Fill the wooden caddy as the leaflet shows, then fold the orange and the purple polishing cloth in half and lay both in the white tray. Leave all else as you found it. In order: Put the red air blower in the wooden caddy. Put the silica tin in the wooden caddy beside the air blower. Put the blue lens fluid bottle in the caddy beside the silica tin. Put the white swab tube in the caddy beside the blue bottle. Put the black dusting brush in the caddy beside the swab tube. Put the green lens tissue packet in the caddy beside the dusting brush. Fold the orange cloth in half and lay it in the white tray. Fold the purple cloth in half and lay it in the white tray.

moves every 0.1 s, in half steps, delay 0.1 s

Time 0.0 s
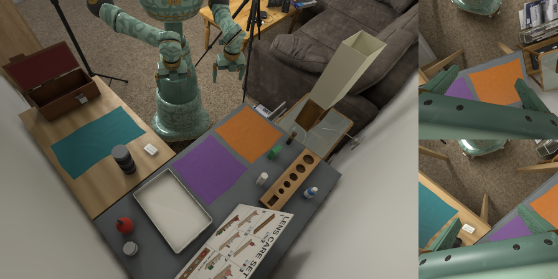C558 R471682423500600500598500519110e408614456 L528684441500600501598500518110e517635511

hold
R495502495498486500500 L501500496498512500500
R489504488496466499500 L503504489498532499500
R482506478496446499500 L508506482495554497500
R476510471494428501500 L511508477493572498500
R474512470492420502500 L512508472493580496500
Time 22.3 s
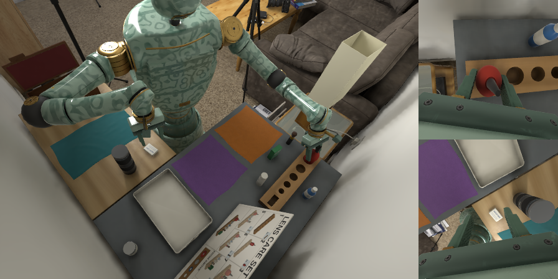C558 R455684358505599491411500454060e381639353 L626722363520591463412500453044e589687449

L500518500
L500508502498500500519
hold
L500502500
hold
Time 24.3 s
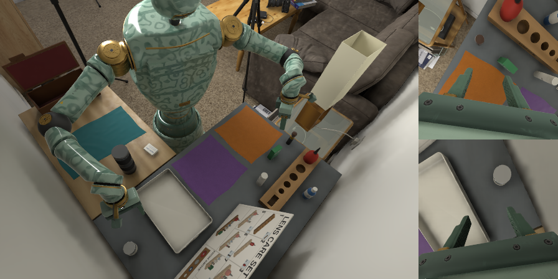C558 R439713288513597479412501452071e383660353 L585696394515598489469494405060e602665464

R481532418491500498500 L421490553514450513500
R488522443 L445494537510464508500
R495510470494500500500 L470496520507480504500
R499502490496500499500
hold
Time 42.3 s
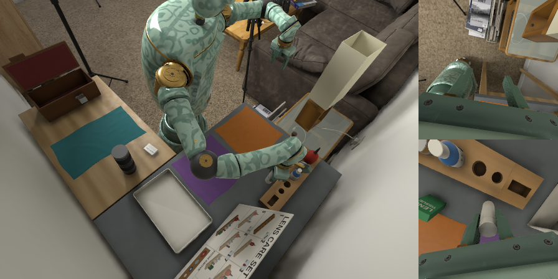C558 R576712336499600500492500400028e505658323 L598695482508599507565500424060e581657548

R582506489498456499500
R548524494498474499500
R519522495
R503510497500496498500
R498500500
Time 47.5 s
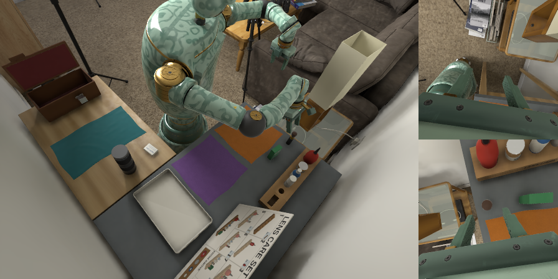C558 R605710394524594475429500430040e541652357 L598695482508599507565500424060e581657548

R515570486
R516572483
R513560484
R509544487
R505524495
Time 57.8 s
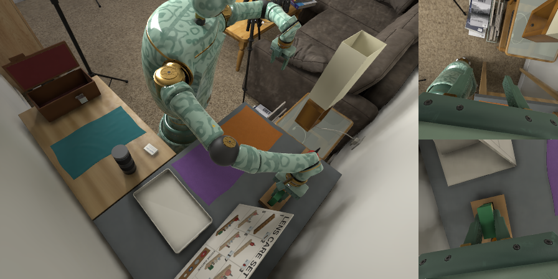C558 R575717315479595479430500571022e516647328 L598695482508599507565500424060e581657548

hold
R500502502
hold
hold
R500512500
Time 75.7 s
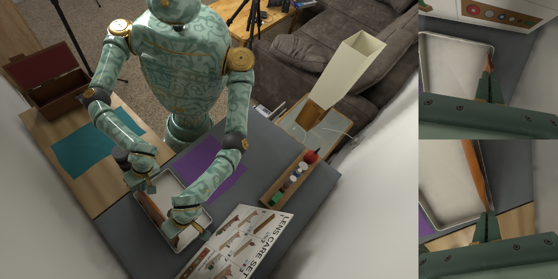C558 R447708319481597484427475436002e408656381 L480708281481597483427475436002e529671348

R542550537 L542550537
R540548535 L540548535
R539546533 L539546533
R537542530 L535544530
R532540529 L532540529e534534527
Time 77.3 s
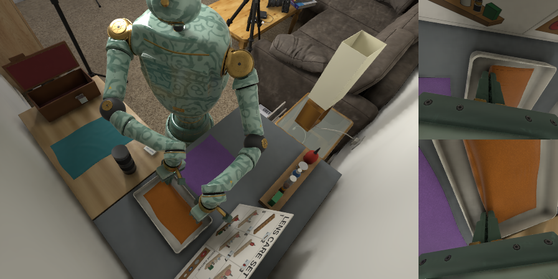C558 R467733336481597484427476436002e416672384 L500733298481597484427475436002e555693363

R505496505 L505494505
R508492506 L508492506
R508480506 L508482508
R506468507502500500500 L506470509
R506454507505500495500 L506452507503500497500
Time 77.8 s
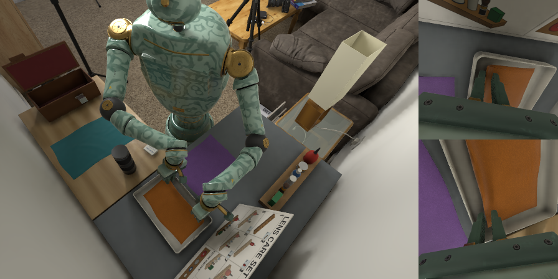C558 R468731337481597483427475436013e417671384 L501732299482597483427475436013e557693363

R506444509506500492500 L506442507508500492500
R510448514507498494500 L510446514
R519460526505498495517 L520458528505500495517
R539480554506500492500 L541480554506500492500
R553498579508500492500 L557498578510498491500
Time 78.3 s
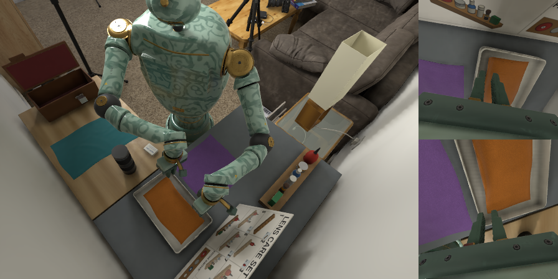C558 R472718342487598488427482434030e414664382 L505718304487598487426482435030e563685360

R563508593510498489500 L567510594512498489500e580492537
R567512594512498489500 L570512598512498489500
R563514591512498489500 L565512595512498489500
R559512586510498489500 L562512588512498489500
R544508567508500492500 L548510568510500491500
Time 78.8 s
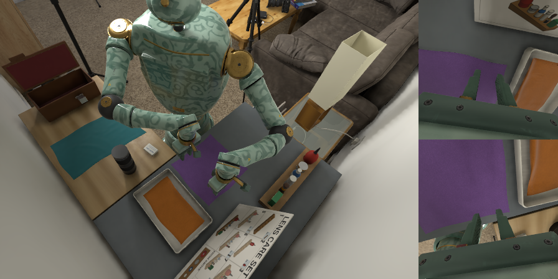C558 R486720364496600496426494432030e418667382 L520720325495600495426493433030e580682369

R530506546507500494500 L533506549507500494500
R516504523 L517504527
hold
hold
hold
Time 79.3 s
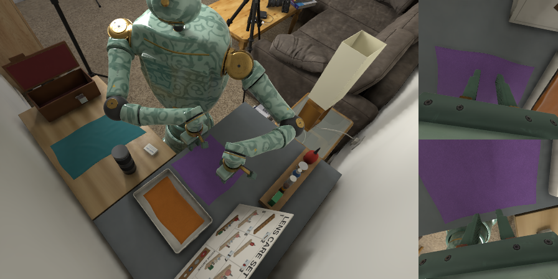C558 R493722374500600500427500432030e421669383 L528722336500600499426499433030e589678374

R500498502
R500502502 L500502502
R501522506 L500522502e496520509
R502544508 L503546503
R502556510 L503560505
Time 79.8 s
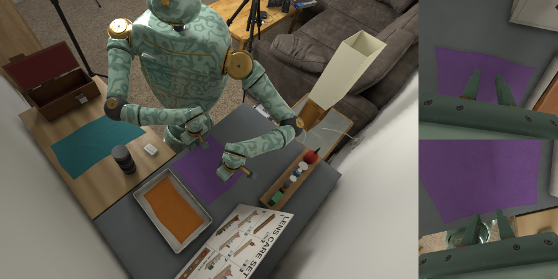C558 R493725375500600500427500432030e422672384 L528725336500600500426500433030e588682376

R502556510 L503556505
R500546506 L501544506
R499532502 L501530504
R498516500 L500516500
R500514500500498500492 L500510500502500500492
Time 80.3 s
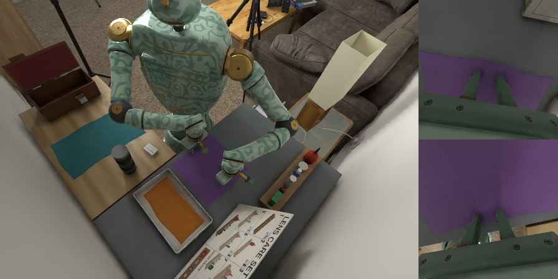C558 R494735376500600500427500432030e422678386 L529736337500600499426500433030e587686380

hold
R498514500500500500492 L500510498500500500492
hold
R498514499500500502492 L500510498500500500492
hold
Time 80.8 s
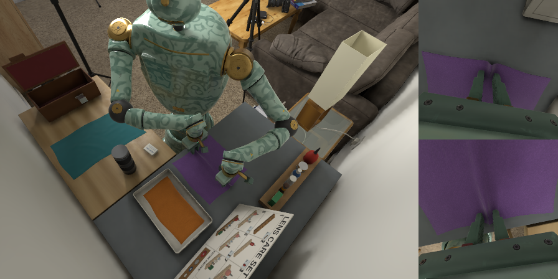C558 R494735377501600500427500432013e422678386 L529736338501600500426500433011e587686379

R498514499500500502495 L500510498500500502495
hold
R496514499500502500497 L500510498500500500497
hold
R496514499500500500497
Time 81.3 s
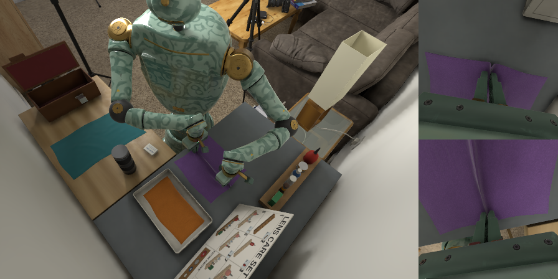C558 R494735377501600500427500432003e422678386 L529736338500600500426500433006e587686379

hold
R496514499500500502500 L500510498500498500497
hold
L500510500500500500500
hold
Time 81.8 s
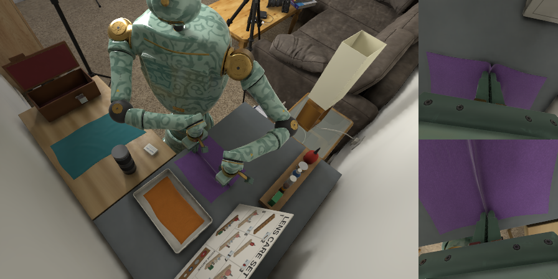C558 R494735377501600500427500432002e422678386 L529736338500600500426500432002e587686379

L500510498500500500497
R496510499 L500506498
R497486497 L500484500
R499456496 L499454502
R500422500 L499420502
R500400502 L500398502e510448473
R500392502 L500392502
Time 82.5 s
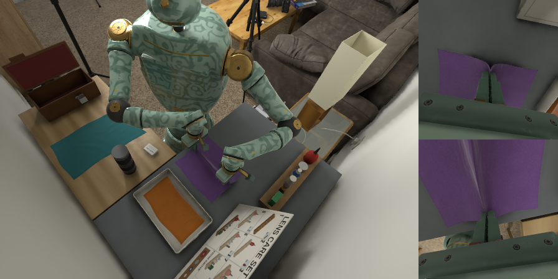C558 R494727376500600500427500432002e422672384 L528727338500600499426500432002e589681376

R500394500e502426483 L498392500
R494398491 L492396492500500502500
R482406480499500502500 L481404480
R460434455497500505500 L460434455497500505500
R439468431495500505500 L439466431495500505500
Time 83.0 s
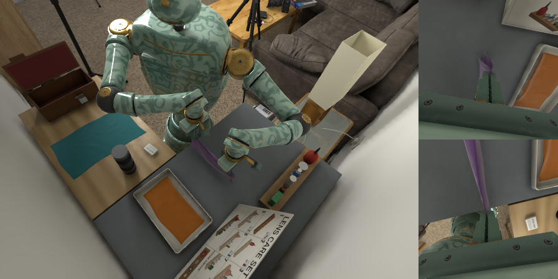C558 R491698373499600499427498432002e419649379 L526698334499600499426499433002e586665365

R427490417494502508500 L427488417494500508500
R425500418494502508500 L427498415492500508500
R425502418492500508500 L427500415490500509500
R425500418492500508500 L427500415490500509500
R426500420492502508500e478516503 L425500416490500509500
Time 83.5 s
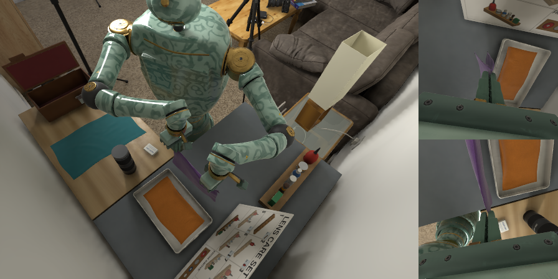C558 R475695353493600494427491432002e410649380 L509696315493600495426491433002e569668354

R428502419492502508500 L425500416490500509500
R427502417492500508500 L427500415490500509500
R427500417492500508500 L427502415490500509500
R428500419492500510500 L427502417489500507500
R431502425492500508500 L432502420489500507500
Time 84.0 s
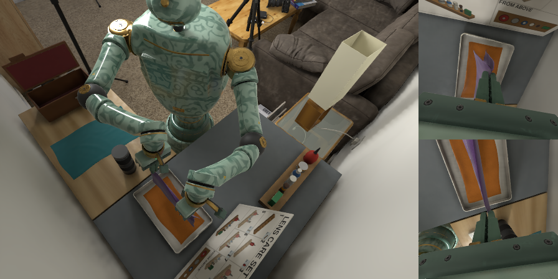C558 R456696331487598489427483434002e406652381 L489696292486598489427482434002e542670347

R445502440494500508500 L444500434491500506500
R460500457493500506500 L461500452493500504500
R482498478 L481500474
R494500493
hold
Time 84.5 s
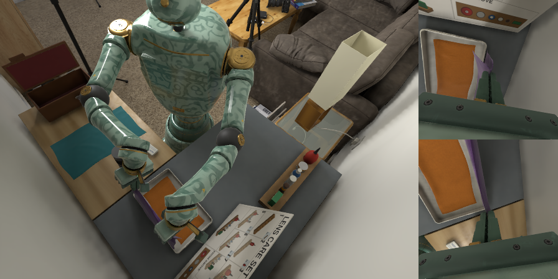C558 R443696316482597484428476435002e408654381 L477696277482597484427476436002e523661346

hold
hold
hold
R500498502
hold
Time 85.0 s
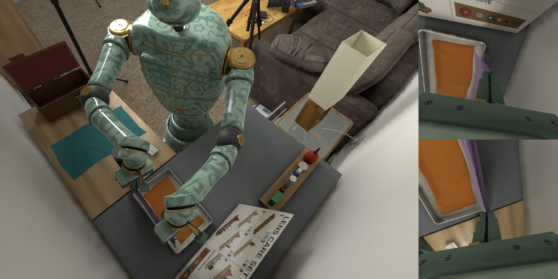C558 R443696316482597484428475435002e408654381 L477696277482597484427476436002e524661346

hold
hold
hold
hold
hold
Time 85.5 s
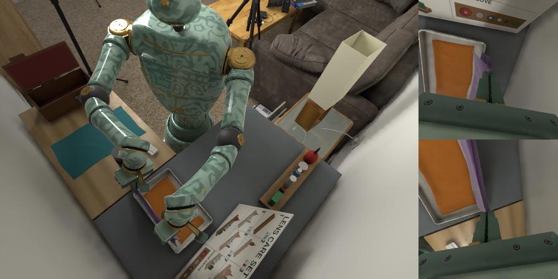C558 R443696316482597484428475435002e408654381 L477696277482597484428476436002e524661346

hold
hold
hold
hold
R503524503 L505524505
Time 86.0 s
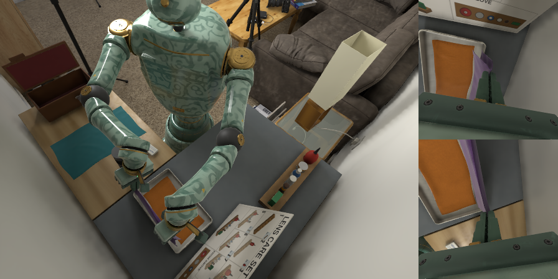C558 R443696316482597484428475435002e408654381 L477696277482597484428476436002e524661346

R506548509500498500500 L511548510500498500500
R517560518 L521560517
R527558526 L532558527498498500500
R538556534 L540554535
R543552539 L543552539
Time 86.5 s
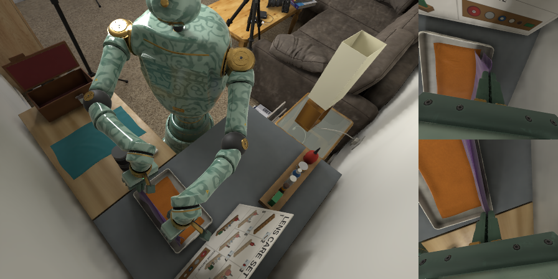C558 R447709320482597483429476434002e408663382 L482709282482597483428475435002e534675349

R543550539 L542550537
R540548535 L540550535
R538546534 L538546534
R533542531 L535542530
R530540529 L534540528
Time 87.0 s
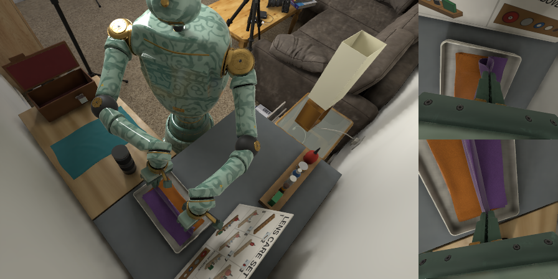C558 R457721329482597483429475434002e411669383 L491721290482597483428475435002e545685355

R530540528 L532540527
R529536526 L529536526
R524532523 L524532523
R514518515 L514518513
L505506505
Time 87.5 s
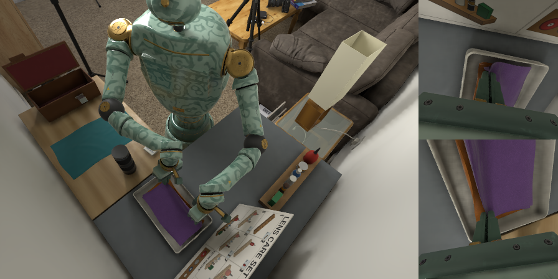C558 R465731336482597483429476434002e415675385 L499731297482597483428475435002e555691361

hold
R498498500500500502500
hold
hold
R500500502500500500511 L500498502500500500511
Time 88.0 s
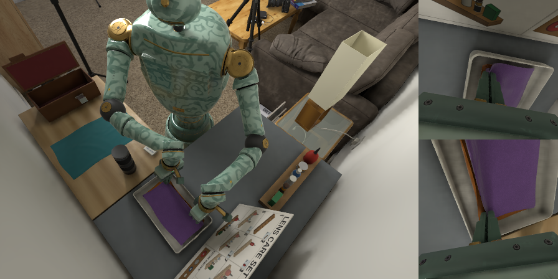C558 R465732336482597484429475434002e415676385 L500732298482597483428475435002e555692362

R503500503 L503498503
R506496507 L505496505
R508490506 L506492507
R508480506 L508482506
R508470506 L508470506
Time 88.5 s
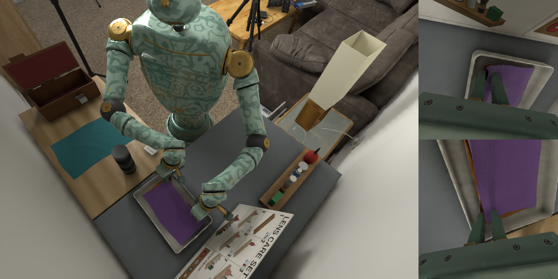C558 R466730337482597484429475434013e415675385 L501731299482597483429475435013e557691362

R506454507503500495500 L506452507503500495500
R506444507506500492517 L506442507506500492517
R503440503507500494500 L503440505507500494500
R500442502 L500444502
R500434502 L500436502
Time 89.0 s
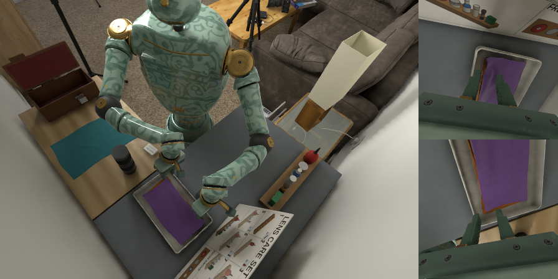C558 R468716338485598487428480433030e414667382 L502717300485598487428480434030e558684357

R500426500 L500426502
R500434502 L500434502
R500454502500500500500 L500452500
R500476500 L498476500
hold
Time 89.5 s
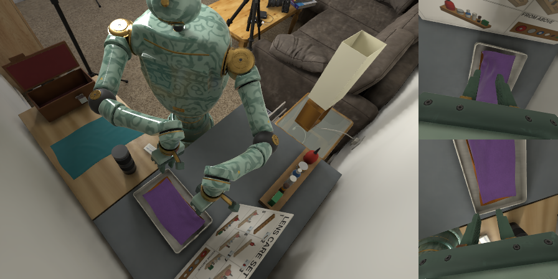C558 R468703338485598487428480433030e413658380 L502703300485598487428480434030e559676353

L500498502
hold
hold
hold
hold
R500498502
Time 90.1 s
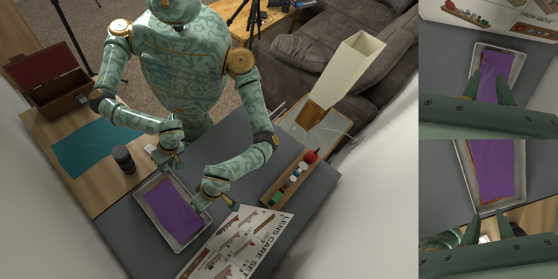C558 R468702338485598487428480433030e413657380 L502702300485598487428480434030e559675353

hold
hold
hold
hold
hold
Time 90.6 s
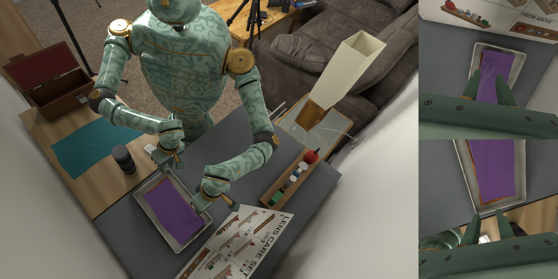C558 R468702338485598487428480433030e413657380 L502703300485598487428480434030e559675353

done
